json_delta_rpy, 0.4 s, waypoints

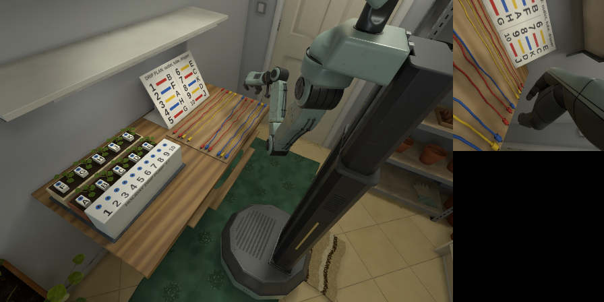R 435 -451 943, 16 -53 -83, 99 6 15, 23, tips 20 25 149, 20 82 150, 8 53 89, -13 48 80. Base. Camera 73 675 1613, 27 -64 -72, -88 -47 9

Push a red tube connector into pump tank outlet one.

{"arm": {"position": {"x": 3.9, "y": -28.1, "z": -16.0}, "rotation": {"roll": -2.6, "pitch": 1.1, "yaw": -1.9}, "grip": 0.10, "thumb": {"thumb_x": -0.9, "thumb_y": 7.3, "thumb_z": 0.0}, "index": {"index_x": 0.8, "index_y": -9.9, "index_z": 0.0}, "middle": {"middle_x": -0.3, "middle_y": -0.6, "middle_z": 0.2}, "ring": {"ring_x": -0.1, "ring_y": 0.2, "ring_z": 0.6}}}
